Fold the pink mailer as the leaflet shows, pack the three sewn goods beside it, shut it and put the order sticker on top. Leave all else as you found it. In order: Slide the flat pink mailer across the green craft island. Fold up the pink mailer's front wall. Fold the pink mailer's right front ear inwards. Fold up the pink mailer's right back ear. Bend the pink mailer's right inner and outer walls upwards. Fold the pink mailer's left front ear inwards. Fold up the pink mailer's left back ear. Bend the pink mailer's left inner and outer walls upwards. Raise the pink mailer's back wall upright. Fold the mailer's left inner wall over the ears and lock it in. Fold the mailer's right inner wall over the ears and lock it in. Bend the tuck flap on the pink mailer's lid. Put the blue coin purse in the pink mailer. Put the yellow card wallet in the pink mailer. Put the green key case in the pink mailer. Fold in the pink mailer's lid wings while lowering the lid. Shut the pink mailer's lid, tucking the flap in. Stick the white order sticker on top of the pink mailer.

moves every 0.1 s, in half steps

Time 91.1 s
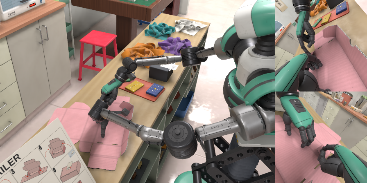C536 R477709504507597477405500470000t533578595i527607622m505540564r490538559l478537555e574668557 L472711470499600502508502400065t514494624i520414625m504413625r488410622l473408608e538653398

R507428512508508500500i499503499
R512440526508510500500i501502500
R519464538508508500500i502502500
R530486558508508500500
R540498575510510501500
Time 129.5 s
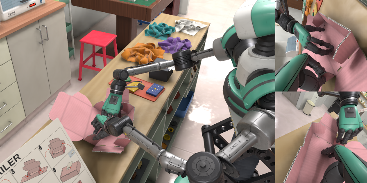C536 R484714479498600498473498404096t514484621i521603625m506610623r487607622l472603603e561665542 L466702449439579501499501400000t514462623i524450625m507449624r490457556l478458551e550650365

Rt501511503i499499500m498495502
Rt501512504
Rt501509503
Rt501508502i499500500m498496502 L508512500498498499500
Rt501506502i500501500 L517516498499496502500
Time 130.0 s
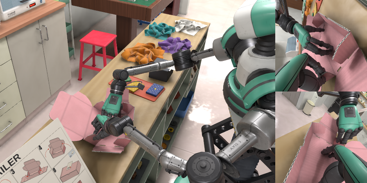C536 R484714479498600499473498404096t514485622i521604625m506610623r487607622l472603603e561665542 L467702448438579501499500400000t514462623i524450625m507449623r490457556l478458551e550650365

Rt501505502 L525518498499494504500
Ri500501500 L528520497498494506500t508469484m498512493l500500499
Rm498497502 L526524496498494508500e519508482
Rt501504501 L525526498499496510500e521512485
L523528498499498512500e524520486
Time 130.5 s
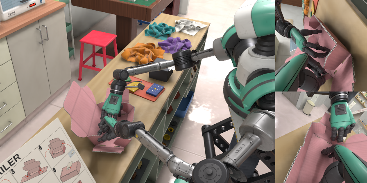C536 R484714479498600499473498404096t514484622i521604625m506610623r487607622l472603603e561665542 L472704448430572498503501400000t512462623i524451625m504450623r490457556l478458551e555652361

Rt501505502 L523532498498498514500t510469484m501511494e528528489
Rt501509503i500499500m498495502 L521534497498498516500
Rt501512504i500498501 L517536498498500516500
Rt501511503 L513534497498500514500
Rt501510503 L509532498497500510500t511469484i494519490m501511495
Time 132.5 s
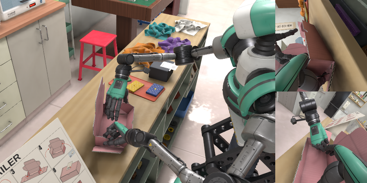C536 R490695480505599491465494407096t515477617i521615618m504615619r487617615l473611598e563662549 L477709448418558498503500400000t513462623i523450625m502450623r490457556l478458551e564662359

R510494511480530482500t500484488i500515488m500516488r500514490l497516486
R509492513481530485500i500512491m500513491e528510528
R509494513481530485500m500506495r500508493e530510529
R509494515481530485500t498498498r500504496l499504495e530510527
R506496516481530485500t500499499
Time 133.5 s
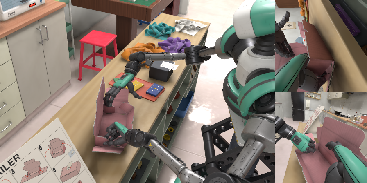C536 R495691486515586452420482443096t515464606i521630607m504630608r487631604l470624585e579668561 L477709448418558497503501400000t513462623i523450625m507450623r490457556l478458551e564662359

R503500519481530485500 Lm499508497
R503500519481530485500
R503502519481530485500
R503502519481530485500
R503502519481530487500
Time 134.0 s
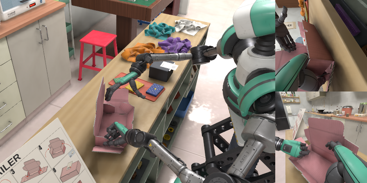C536 R496690491510575434406486470096t515464606i521630607m504630608r487631604l470624585e588670566 L477709448418558498504501400000t513462623i523450625m507449624r490457556l478458551e564662359

R503502519479530486500
R501502519479530484500
R501500519481528485500
R503500519481528485500 Lt510468484i494522488m498509495
R504502518481528485500
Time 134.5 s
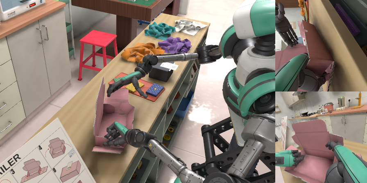C536 R497690495500561421400496497096t515464606i521630607m504630608r487631604l470624585e597670570 L477709448418558498504501400000t513462623i523450625m507449624r490457556l478458551e564662359

R501512521485522488500e524494512
R495526526493512494500
R490538529
R488542528
R485542525
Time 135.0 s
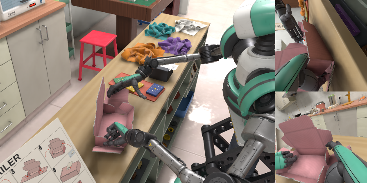C536 R495697502496557418400500505096t515464606i521630607m504630608r487631604l470624585e601670571 L477709448419558498504501400000t513462623i523450625m507449624r490457556l478458551e564662359

R482542522
R473538516
R465532507 Lt511468484
R463522501
R468514496
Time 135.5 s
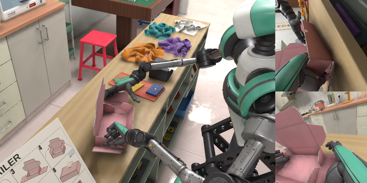C536 R488705504496557418400500505096t515464606i521630607m504630608r487631604l470624585e596674566 L477709448419558497504501400000t514462623i523450625m507449624r490457556l478458551e564662359

R478506496
Rl499502498
hold
Rl500501499
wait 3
R502500501
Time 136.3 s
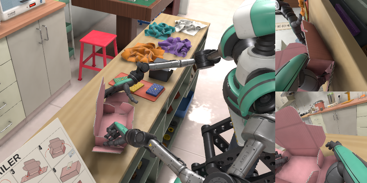C536 R486705504496558418400500505096t515464606i521630607m504630608r487631604l469625583e594675564 L477709448419558498504501400000t514462623i523450625m507449624r490457556l478458551e564662359

Lt512468483
hold
hold
R498504491
R497508481
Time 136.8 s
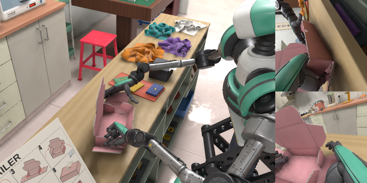C536 R487705504496558418400500505096t515464606i521630607m504630608r487631604l469625583e594675564 L476709448419558497503501400000t514462623i523450625m507450624r490457556l478458551e564662359

R495510474
R495510474
R496510474
R495510478t500503502i500496503m500497502r500497503l501497503
R493506486t500508507i500490508m500492507r500492507l502493508
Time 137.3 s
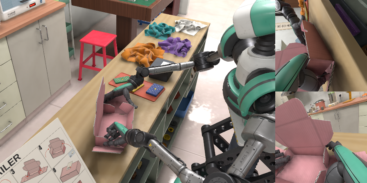C536 R486708497496558418400500505096t514464607i521628609m504629609r487629606l470623585e593677562 L476709448419558497503501400000t514462623i523450625m507449624r490457556l478458551e564662359

R493502494t500512509i500487510m500489510r500488510l502491510
R492500498t501511509i500488509m500489509r500488509l502492508
R492500498t501503503i500498501m500500499r500495503l501496504
R492502498t501507503i500495501m500500497l499500500
R492502498t501504501i500497500m500502497
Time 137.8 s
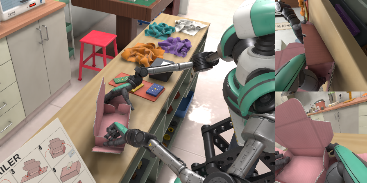C536 R484707497496558418400500505096t515474615i521618616m504620615r487618614l472616593e591677561 L476709448419558497504501400000t514462623i523450625m507450624r490457556l478458551e564662359

R492500500t501505502i501494503m500497502r500499501l499498501
R492500500t500507503i501494503m500496503r500495504l499496503
Rt500508504i501493504m500495503
Rt500510505i501493504m500496503r500496503
R499500498t501512505i501492504m500496502r500497502l498501499
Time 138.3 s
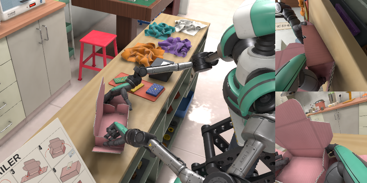C536 R483707497496558418400500505096t514478617i521614619m504615619r487613618l473609599e590677560 L476709448419558497504501400000t514462623i523450625m507450624r490457556l478458551e564662359

Rt501514505i501490504m500496502r500497501l498501499
Rt501515505i501488505m500494502r500497502 L498500499500500500500
Rt501516505i501487505m500494503r500497501
Rt501517505i500486505m500493503r500498501l498502499
Rt500518505i500485505m500492503r500498501 L500504500
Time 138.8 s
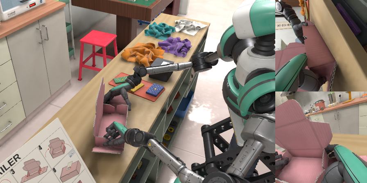C536 R483707497495558418400499505096t515481619i521613620m504613621r488609620l472608600e591677560 L476709448419559497504501400000t516462623i523450625m507450624r490457556l478458551e563662358

Rt500519505i500484506m500491503r500498501
L500500500500500500500
Rt500520505i500483506m500490503l499500500
Rm500490502l501495503
hold
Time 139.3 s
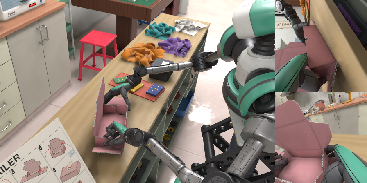C536 R483707497495558418400499506096t515483620i522612621m505611622r488607621l471607600e590677560 L476709447420560497505501400000t517462623i523450625m507449624r490457556l478458551e563661358

Rt499521504i500482505m500490502 Lt509469485i494520489m499508496
Rt499516504i500487504m500491502 Lt504485494i497510495m499504498
Rt498508501i500491503m500494501 Lt499500500i499500500m499500500
Rt499504501i500493503m499496501 Lt500501500i500499500m500499500
Rt499501499i500494502m499497500 Lt500501500i500499500m500498500
Rt499499499i500495502m499498500 Lt500501500i500498500m500498500
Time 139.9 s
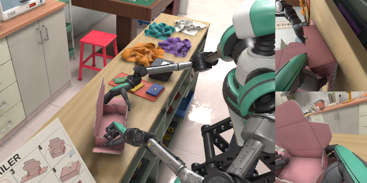C536 R483707497495558418400500505096t515482620i522613620m504612622r488607621l472605601e590677560 L476708447420560497504501400002t517465624i523449626m507448624r490457556l478458551e563661358

Rt499499499i500496502m499499500 Lt500502500i500496500m500497500
Rt500499499i500497501m499500500 Lt499508500i500486501m500491501r500501502l500501501
Rt500499499i500498501m500501500 Lt499509500i500489500m500491501r500502506l501502505
Rt500499500 Lt499505501i500493500m500493501r500502504l501501504
Rt499499500 Lt499500500r500503504l501501506
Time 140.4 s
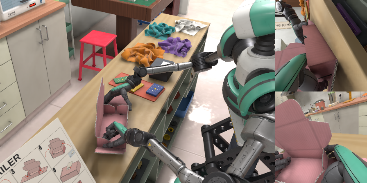C536 R483707497496558418400500505096t515479618i522614620m504613622r488607621l472605601e590677560 L476709448419559497504501400021t515473624i523437626m507438625r490459560l478460554e563661358

L498498499500500494500t500496500r500502504
L494498498498500483500l500501504
Ri499497501 L488490497499500473500t500498500l500500502
L486484496499500471500i500499500m499499500r500499502
L497462489503500474500t500502500i500498500m499497500
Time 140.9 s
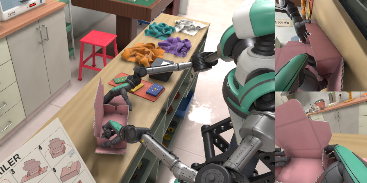C536 R483707497496558418400500505096t515477617i522614620m504613622r488607621l472605601e590677560 L475708447429571497504500400018t515470624i523436626m507437625r490461565l478461559e557654359

L512438476505498481500
L521426468507496481500
L520432464511494474500
L516442463514492469500
L513446460515490465500
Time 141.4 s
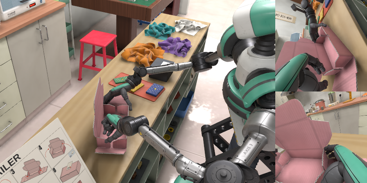C536 R483707497496558418400500505096t515477617i521614620m504613622r488607621l472605601e590677560 L479692440446584501508506401023t515472624i523435626m506434625r490460566l478461559e559643352

L510454455515490465500
L504460445517490467500
L498474437515492467500
L490488435515492465500
L484498436515492465500
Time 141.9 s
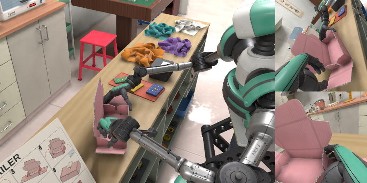C536 R483707497496558418400500505096t515477617i521614620m504613622r488607621l472605601e590677560 L481684426472595510519516403023t515472624i523435626m506434625r490460566l478461559e563639348

L480506435515490467500
L482508442514492471500
L487510455510494478500
L491506473505496487500
L495502488502498494500
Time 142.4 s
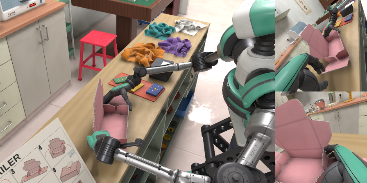C536 R483707497496558418400500505096t515477617i521614620m504613622r488607621l472605601e590677560 L478686414492598519528521406023t515472624i523435626m506434625r490460566l478461559e562641349

hold
hold
hold
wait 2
L504496501
hold
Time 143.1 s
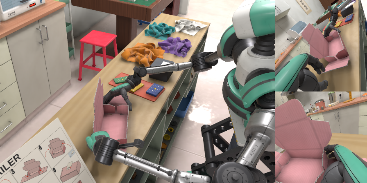C536 R483707497496558418400500505096t515477617i522614620m504613622r488607621l472605601e590677560 L478686413494598520529521407023t515472624i523435626m506434625r490460566l478461559e562641349

L504496501
hold
hold
hold
L502508499
L505518497
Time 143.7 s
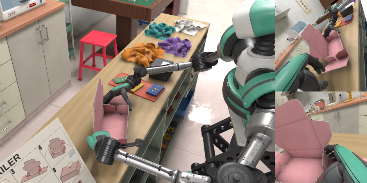C536 R483707497496558418400500505096t515477617i522614620m504613622r488607621l472605601e590677560 L479687413494598520529521407023t515472624i523435626m506434625r490460566l478461559e562640349

L507528498500498500500e505500495
L509536496
L511540497500498500500
L511540497500498500500
L511540497500496500500
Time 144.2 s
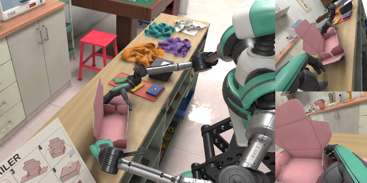C536 R483707497496558418400500505096t515477617i522614620m504613622r488607621l472605601e590677560 L481696412493598520531521407023t515472624i523435626m506434625r490460566l478461559e564642348

L511538499
L507522514
Rt501500500 L504506530500502500500m501497501
L503496542m501494502
L502494546501506498500i501498500m502492503
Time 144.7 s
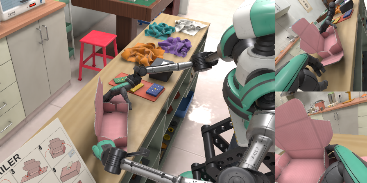C536 R483707498495558419400499506096t514477617i520616619m504614622r488607621l472605601e590677560 L482698417492598520532522408018t515472624i523437625m506441623r490460566l478461559e565643348

Rt501502501i501494503m500498500 L506486547504514499500m502489504
Rt500504502i501493504m500497501 L507478543510522501500m501489503
Ri501493503 L508476541516526502500m501492502
Ri501495502 L508484539522524504500
Rt502502500m500499500 L507494537526522505500m500498501
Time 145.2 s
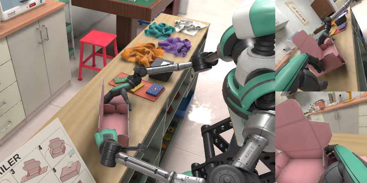C536 R483707497496558418400500505096t513479618i521613620m504612622r488607621l472605601e590677560 L483694426495595531516532407025t515472624i524434625m507430626r490460566l478461559e561647352

Rt501500500i500497501 L505500535528520503500e488524522
L504504530529518501500m499501500
Rt501500500i499498501 L504506526529514501500m500502499
Rt501500500m500501500 L504508524531514502500m500503499
L504508524529512501500
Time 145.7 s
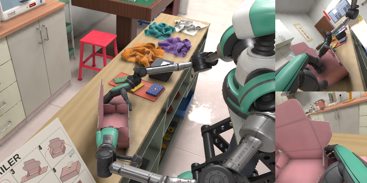C536 R483707497496558418400500505096t514477617i521614620m504613622r488607621l472605601e590677560 L484694435499582557500557418024t515472624i524434625m507433626r490460566l478461559e558654358

L504508526521508499500
L503508528511504499500t500501500i500499500
L503510528506502500500
Ri500497501 L501510527i500498500m499499500
Rt501500500 L500512525502500501500t500501500m499498500
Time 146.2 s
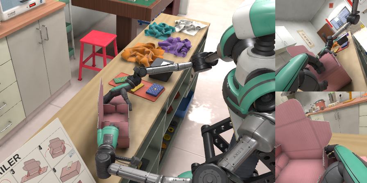C536 R483707497496558418400500505096t514477617i521614620m504613622r488607621l472605601e590677560 L485696442501577564498564423025t515473624i524433625m506434625r490460566l478461559e556659364

L502516525498500499500t500503500i500498500m499496500
L500520523487500501500i500497500
Rt501502501i501496502 L500522523473500501500t500501500m500495501
Rt501503501i501495502m500499499 L502518517469500500500i499500500m501496502e484472498
Rt501504502m500499500 L501514511469500500500i500501500
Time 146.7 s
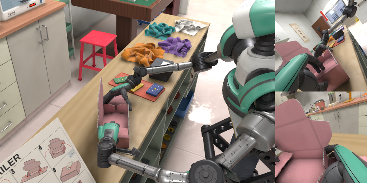C536 R483707497496558418400500505096t514478618i521614620m504613621r488607621l472605601e590677560 L485701447501586551498551414031t515475624i524430625m506429625r490460566l478461559e554657365

Rt501503501i500495502 L499510504471500501500
Rm500498501 L499508504471500501500i500499500m500499500
Rt501501501i500496502 L501508504469500500500t501494499i499502500m500503499
Rt501500500i500497501m500499500 L500508506465500501500t501493499i499504500m500504499r500500498l501500498
L500508506465500501500i500504499
